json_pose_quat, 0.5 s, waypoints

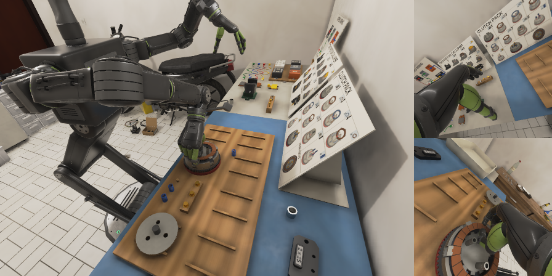R 457 -136 64, 1 -14 -99, -2 -99 14, 1, tips 18 35 106, 19 56 108, 6 45 62, -10 43 56, -22 42 51. L 496 293 317, 0 0 -100, -100 0 0, 96, tips 15 12 123, 21 -106 124, 4 -106 125, -13 -107 122, -28 -104 102. Base. Camera 624 -566 505, -23 77 -60, 97 24 -7
{"right": {"position": [0.457, -0.136, 0.064], "rotation": [0.069, 0.998, -0.008, 0.007], "gripper": 0.001, "thumb": [0.018, 0.035, 0.106], "index": [0.019, 0.056, 0.108], "middle": [0.006, 0.045, 0.062], "ring": [-0.010, 0.043, 0.056], "little": [-0.022, 0.042, 0.051]}, "left": {"position": [0.496, 0.293, 0.317], "rotation": [0.001, 0.707, -0.707, 0.000], "gripper": 0.096, "thumb": [0.015, 0.012, 0.123], "index": [0.021, -0.106, 0.124], "middle": [0.004, -0.106, 0.125], "ring": [-0.013, -0.107, 0.122], "little": [-0.028, -0.104, 0.102]}, "base": [0.000, 0.000, 0.000]}

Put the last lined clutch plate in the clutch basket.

{"right": {"position": [0.457, -0.136, 0.057], "gripper": 0.000, "thumb": [0.020, 0.052, 0.095], "index": [0.022, 0.038, 0.096], "middle": [0.006, 0.044, 0.063], "ring": [-0.010, 0.042, 0.056]}, "left": {"position": [0.495, 0.293, 0.317], "rotation": [0.000, 0.707, -0.707, 0.000]}}
